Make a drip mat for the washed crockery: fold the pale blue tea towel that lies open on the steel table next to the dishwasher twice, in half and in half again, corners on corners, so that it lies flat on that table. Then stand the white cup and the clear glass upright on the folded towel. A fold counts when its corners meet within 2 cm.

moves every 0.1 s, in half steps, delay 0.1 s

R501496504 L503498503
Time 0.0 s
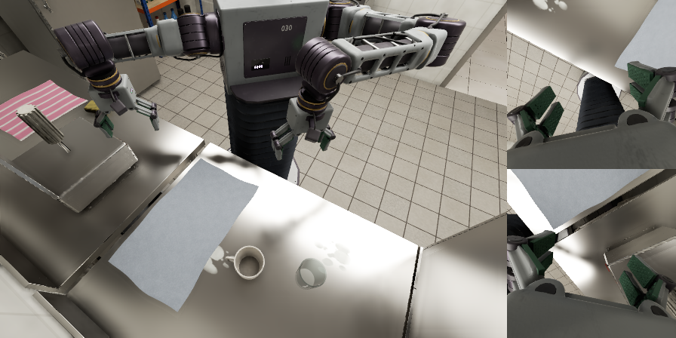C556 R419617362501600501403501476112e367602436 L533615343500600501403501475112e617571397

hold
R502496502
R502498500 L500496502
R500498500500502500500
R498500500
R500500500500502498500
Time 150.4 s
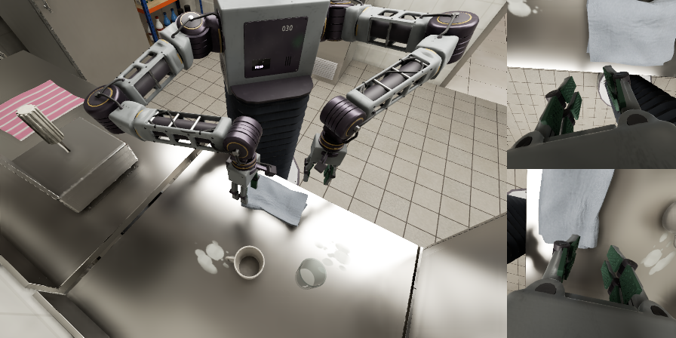C556 R497653333500600500451500413050e405607372 L554646344500600499402500522050e631572405

R505498515 L536498551502536500500
R505498511 L531498544500532500500
R504498509 L522498536500524500500
L513498522502514500500
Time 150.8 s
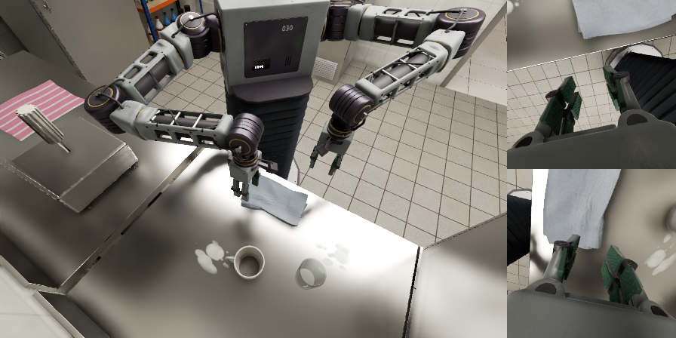C556 R498653335500600500451500413050e405608372 L561646354500600500411500545050e640573413

hold
hold
hold
R498498509496498493511
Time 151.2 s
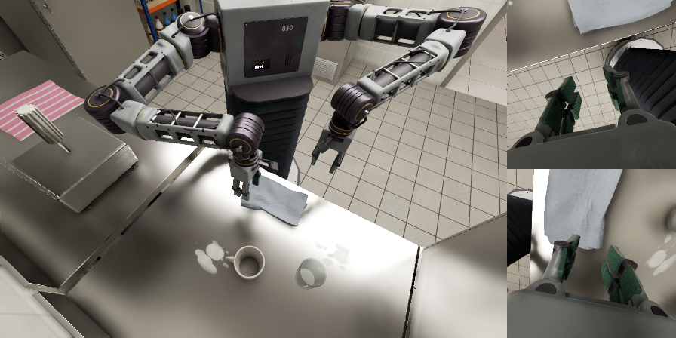C556 R498653336500600500451500413050e405608372 L562646356500600501413500549050e642573415

R496500517492494481521
R493504524489490470500
R493506530487488462516
R491508533484486458500
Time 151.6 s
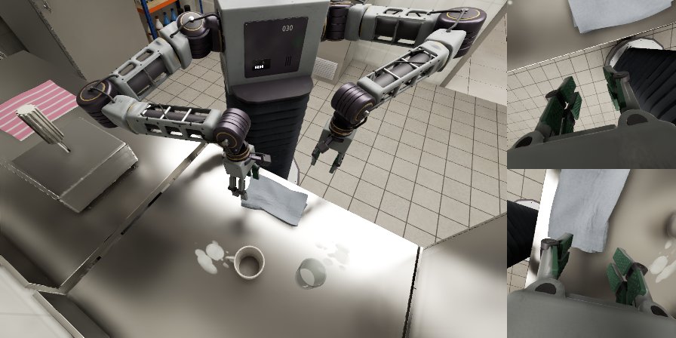C556 R497654339517598495456503410073e397608378 L562646356500600501413500549050e642573415

R491508535484486456510
R493510534484486456500
R494514536484486456507
R494520536484484458500
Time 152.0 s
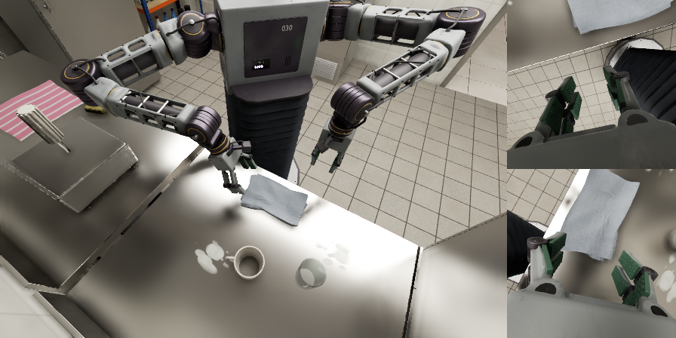C556 R495657346547587487466504406091e380604397 L562646356500600501413500549050e642573415

R494526536486486458507
R496524530488488464500
R497518525489490472500
R497516523493492477500
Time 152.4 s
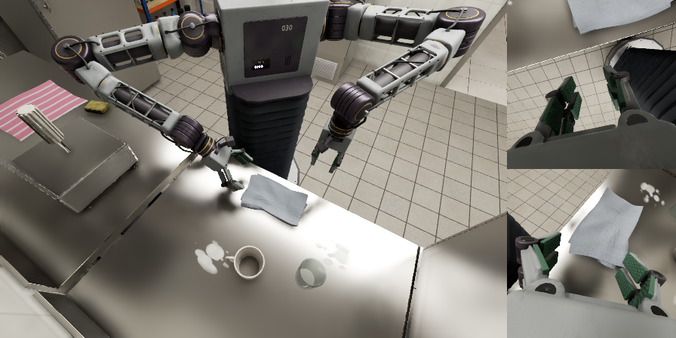C556 R494662353571569485476503403101e372596413 L562646356500600501413500549050e642573415

R497516521493494479500
R498514519494494481500
R498510517494494483500
R499506513495496487500
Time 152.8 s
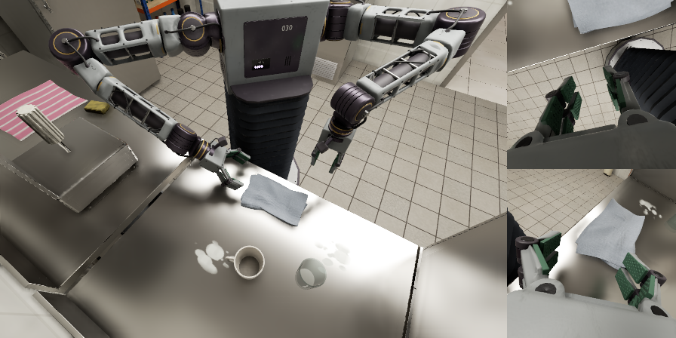C556 R493666357581557485481501402101e370593417 L562646356500600501413500549050e641574415

hold
R501498504
hold
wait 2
L485502479498500500493
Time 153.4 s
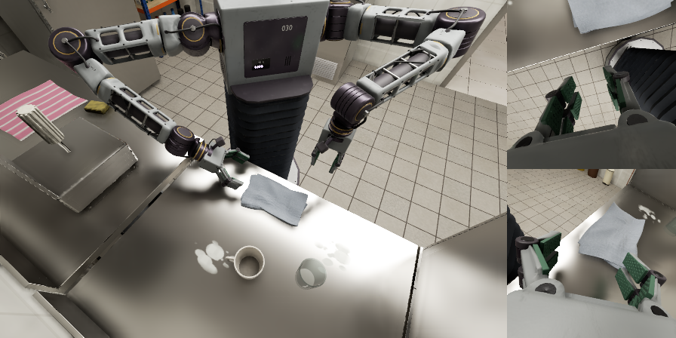C556 R493667358583553485482500402101e370593418 L562646356500600501413500549050e641573415

L468508456498500500485e458498460
L453514439
L447516428500500500492
L444518424
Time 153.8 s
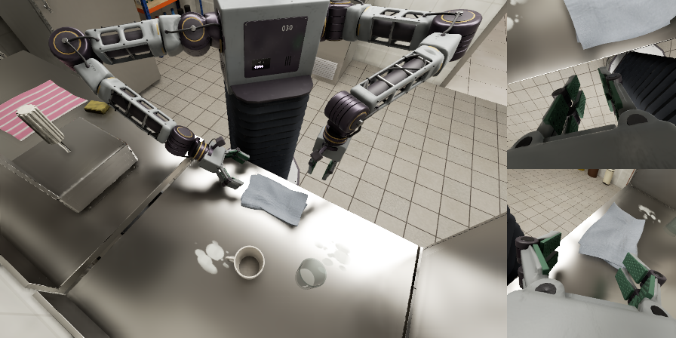C556 R493667358583553485482500402101e370593418 L556648347500600500413500549035e634574408

L444518424498500500494
L447518428
L448522432496500501497e421518458
L455532438
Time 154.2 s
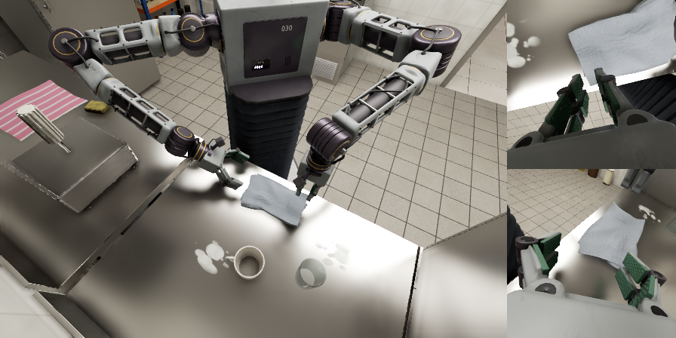C556 R493667358583553485482500402101e370593418 L543652330500600501413500549023e618579396

L463540447
L472544459
L479540470
L488532482
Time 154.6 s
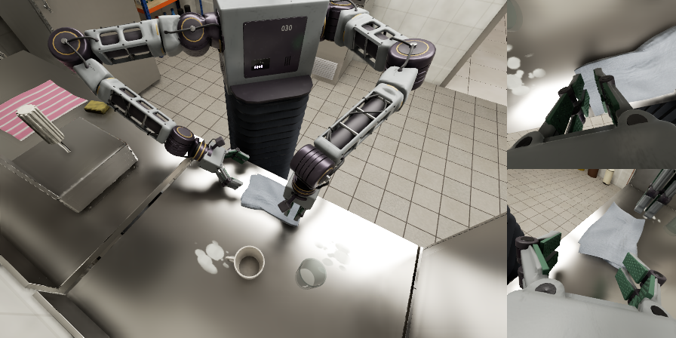C556 R493667358583553485482500402101e370593418 L535661318500600500413500549021e604584390

L494524491
L496516491
L495510489
L495506489
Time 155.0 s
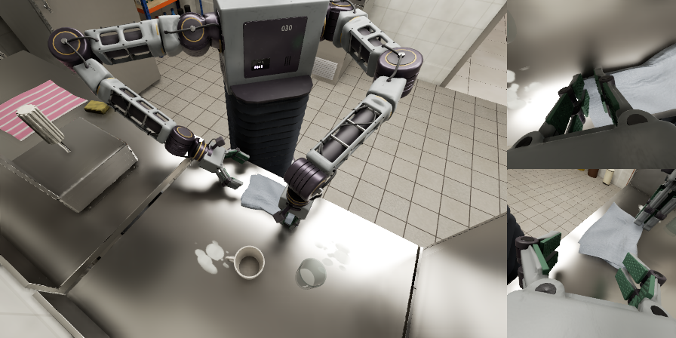C556 R493667358583553485482500402101e370593418 L532667315500600500413500549021e599589388

L494506491
L494508491500500500500
L496508493
L497506495
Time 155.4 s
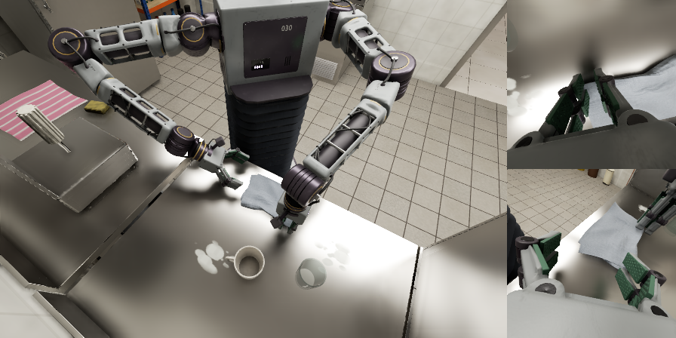C556 R493667358583553485482500402101e370593418 L531669312500600500413500549021e595591387

L497504495
L500504498
L500502500
L500494502
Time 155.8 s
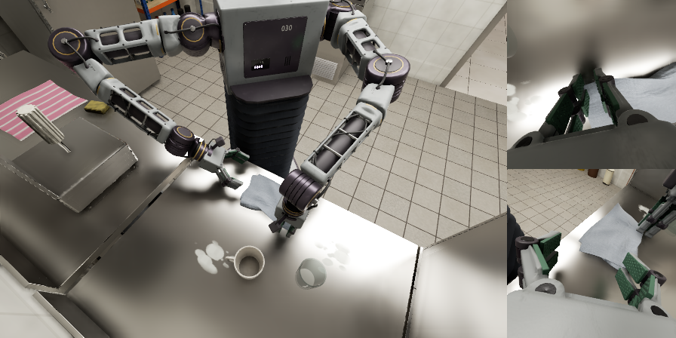C556 R493667358583553485482500402101e370593418 L530671310500600500413500549021e593592387

L501484504
L503470505e502486500
L505460513e509476502
L513456530e528470506
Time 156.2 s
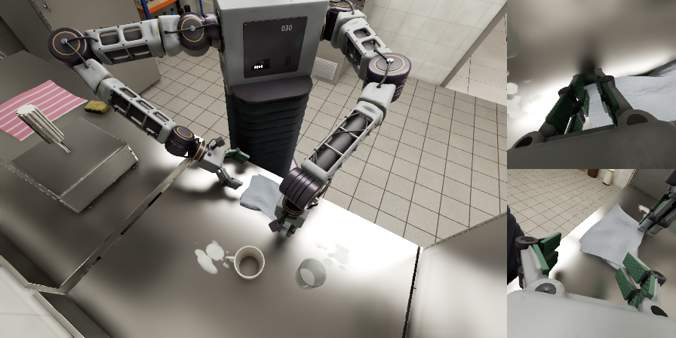C556 R493667358583553485482500402101e370592418 L530669310500600500413500549021e593591387

L519462549
L521462559
L522464563
L522476563
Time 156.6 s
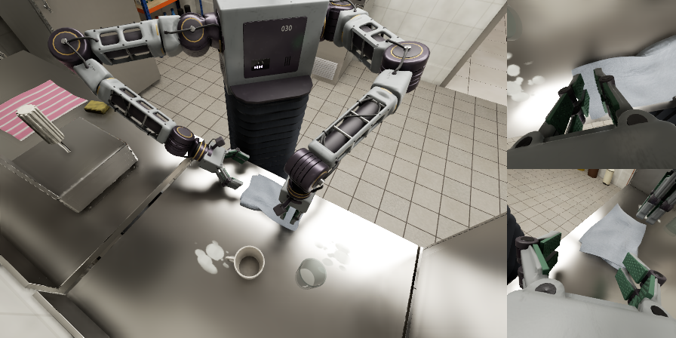C556 R493667358583553485482500402101e370593418 L533660319500600499413501549021e603584390

L521488559
L520496553e534488515
L516496544
L510496526
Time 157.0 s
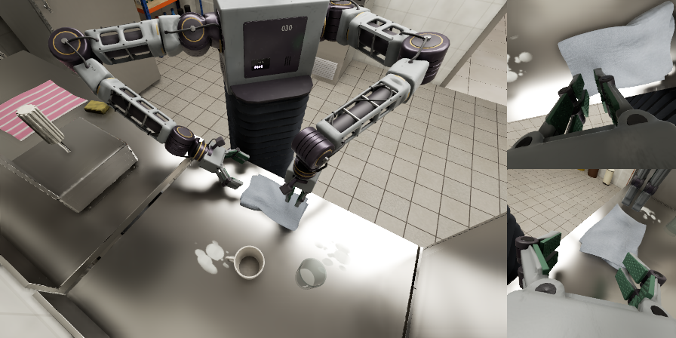C556 R493667358583553485482500402101e370593418 L537658331500600499413500549021e614580394

hold
hold
hold
L508510498500500500488
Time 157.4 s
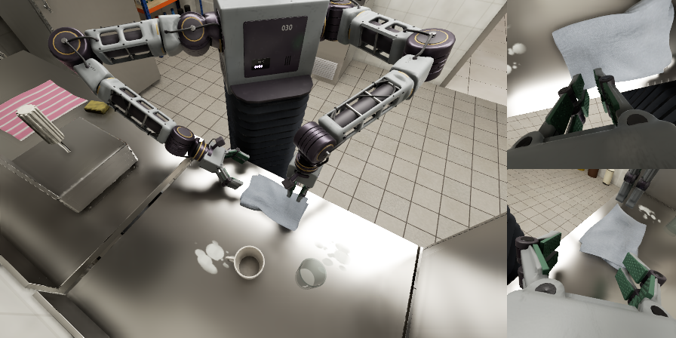C556 R493667358583553485482500402101e370593418 L538658334500600500413500549021e616579395

L517522494500500500480
L524530488
L526530486
L524524488
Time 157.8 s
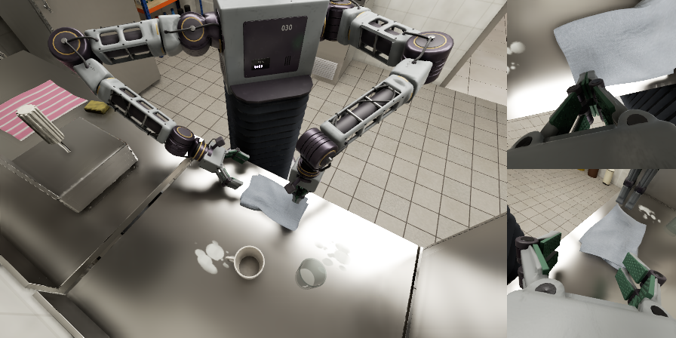C556 R493667358583553485482500402101e370593418 L541662332500600500413500549000e617582395

L521512491
L519508494
L517506494
L517506494
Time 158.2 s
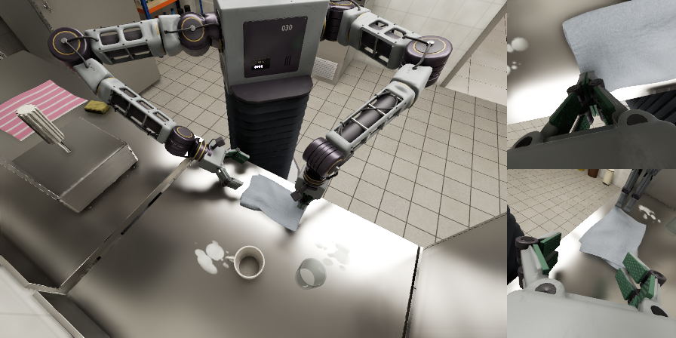C556 R493667358583553485482500402101e370592418 L546666330500600500413500549000e618584396

L517506494
L515506495
L515506495
L513508495
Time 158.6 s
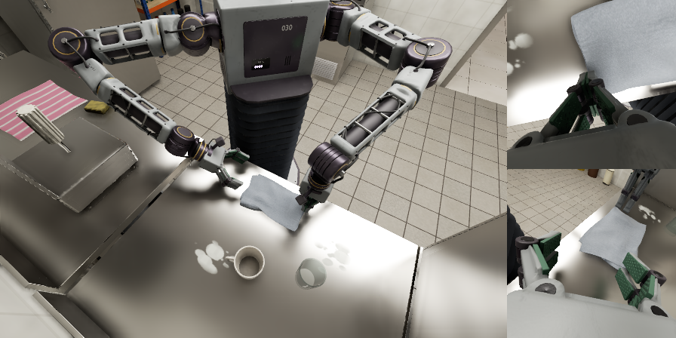C556 R493667358583553485482500402101e370592418 L549668328500600500413500549000e619586396

L512508497
L508508498
L506506499e493504495
L504506501e493502495
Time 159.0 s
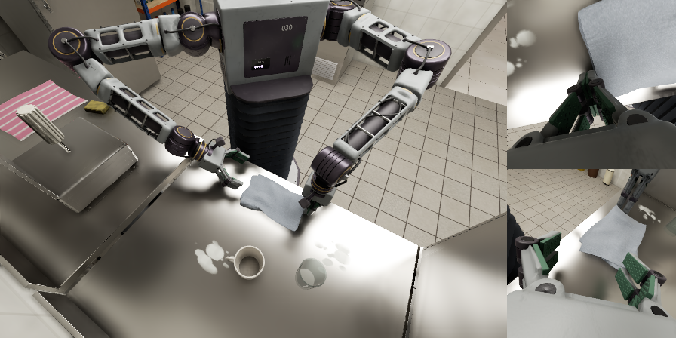C556 R493667358583553485482500402101e370592418 L551671327500600500413500549000e620587396

L502502502e493500495
L500498502
L500490502
L501476504
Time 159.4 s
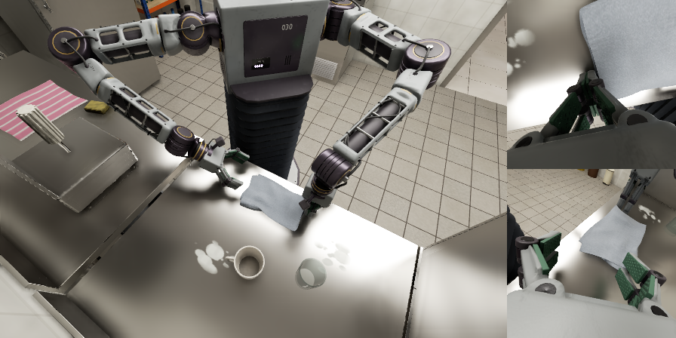C556 R493667358583553485482500402101e370592418 L551672326500600500413500549000e619586396

L499460504500500500519
L490450512
L481446523500500500536
L470446531
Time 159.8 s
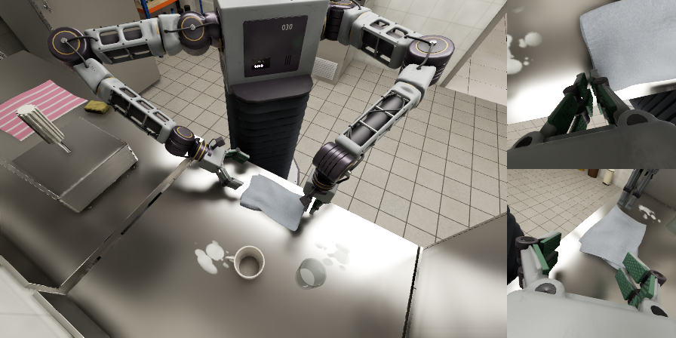C556 R493667358583553485482500402101e370592418 L550665327500600500413500549016e620584396

L465448535500500500523e489472498
L456460543
L455472547500500500514
L457480547
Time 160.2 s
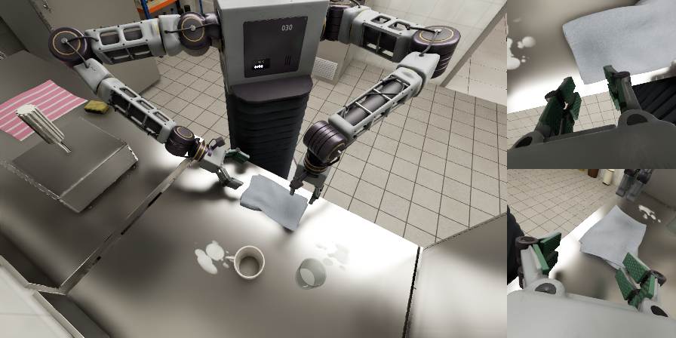C556 R493667358583553485482500402101e370593418 L543655334500600500413500549053e619578397

L466484540
L481490525
hold
hold
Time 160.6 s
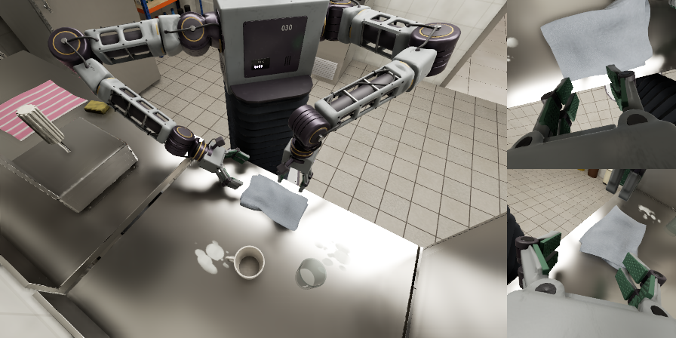C556 R493667358583553485482500402101e370593418 L535652342500600499413501549060e618576397

hold
hold
R507492503501500506460
R510486500503502512460
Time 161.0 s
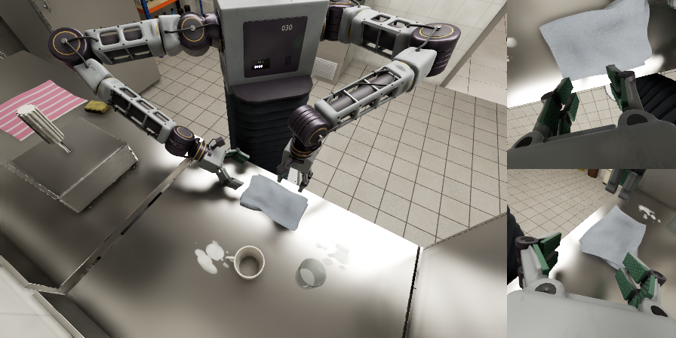C556 R493667358583553485482500402101e370593418 L535652342500600500413500549060e618576396

R516486500501504514460
R523490501502506516460
R527494502504506516460
R534496505504506516461
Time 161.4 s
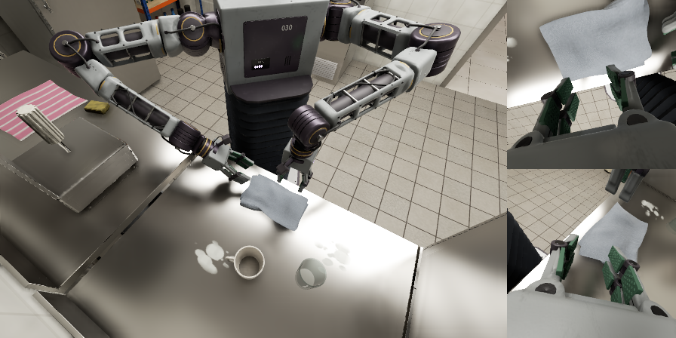C556 R496665358578561484480500402046e370595415 L535652342500600500413500549060e618576396

R537502508503506514467
R532506507501504512500
R526508504500502508500
R515506503501502504500
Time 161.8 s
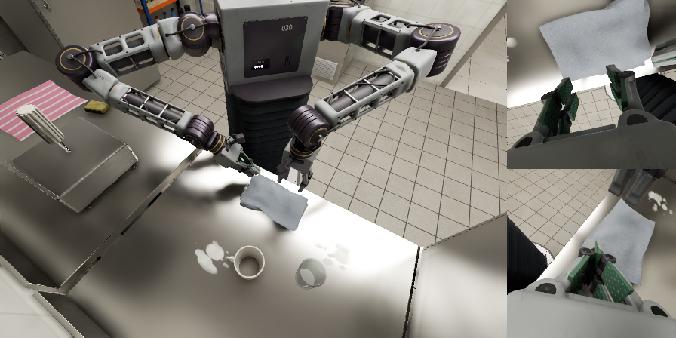C556 R503666358570569483477500403000e374602409 L535652342500600500413500549060e618576396

R507506503
R502502502
hold
hold
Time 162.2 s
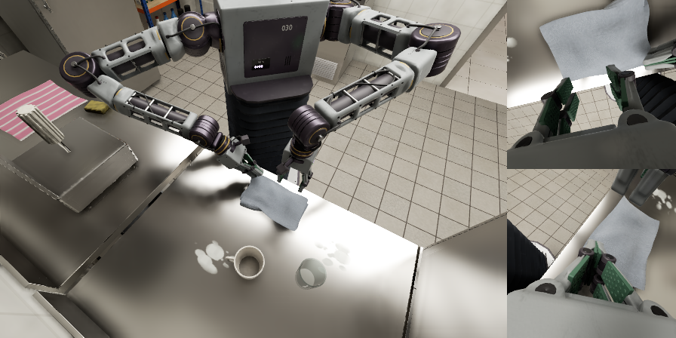C556 R505667358569570483476500403000e375604406 L535652342500600500413500549060e618576396

hold
hold
hold
R503496503
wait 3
R502500502
R500504502
R500506502
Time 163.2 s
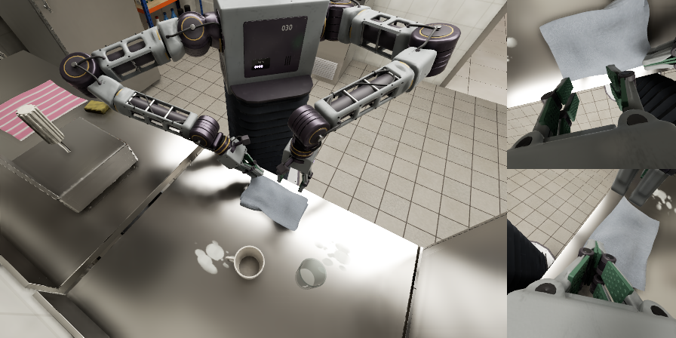C556 R505668358569570483476500403000e375604406 L535652342500600500413500549060e618576396

R500506502
R500506502
R500508502
R500508502
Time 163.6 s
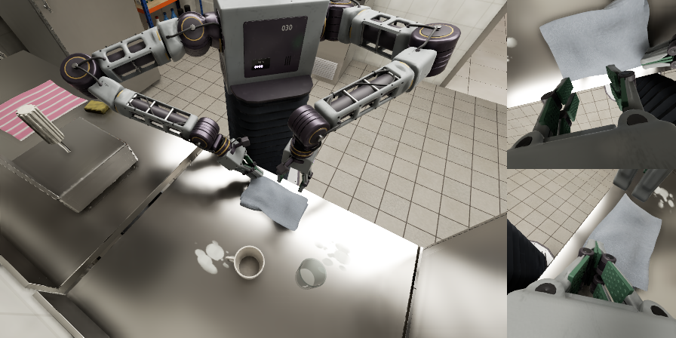C556 R505669358569570483476500403000e375605406 L535652342500600500413500549060e618576396

R498506502
R500498502
hold
hold
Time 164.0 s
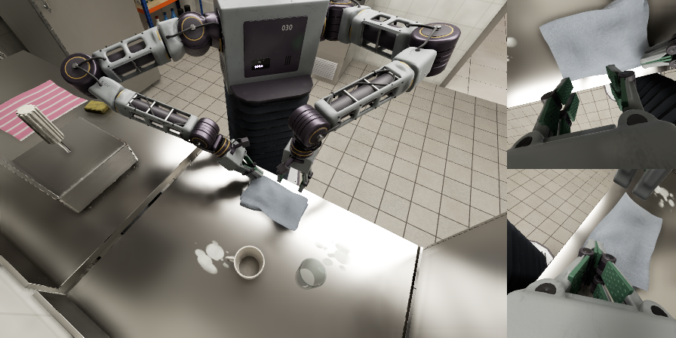C556 R505670358569570483476500403000e375605406 L535652342500600500413500549060e618576396

R501498504
hold
hold
R503498505
R507498505
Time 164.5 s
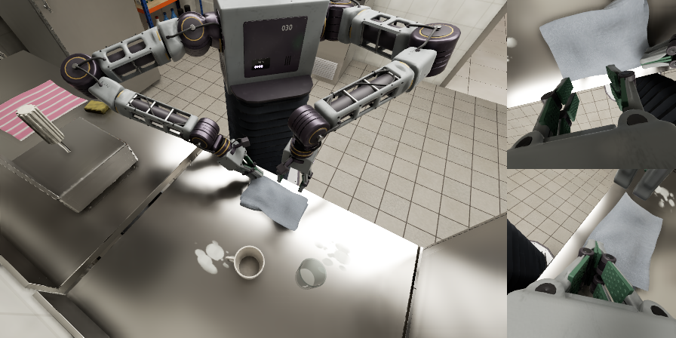C556 R505670358569570483476500403000e375605406 L535652342500600500413500549060e618576396

R510498506
R512498506
R513498505
R513498503
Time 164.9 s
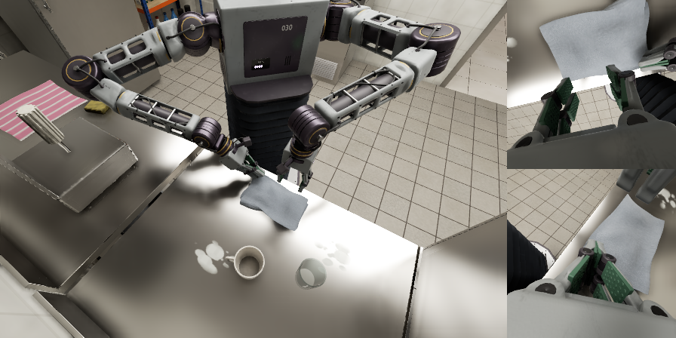C556 R507670359569570483476500403000e376606405 L535652342500600500413500549060e618576396

R513498501
R513498501
R510498500
R510498500
